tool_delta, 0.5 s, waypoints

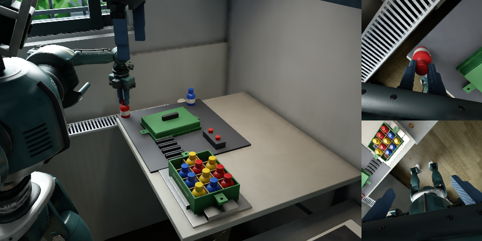R -94 187 630, 0 100 0, -13 0 -99, 110. L -254 652 1321, 0 100 0, 83 0 -55, 23. Base. Camera 1597, 0 49 87, 100 1 0

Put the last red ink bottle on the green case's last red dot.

R500500500 L489522456500500500495 B500500500
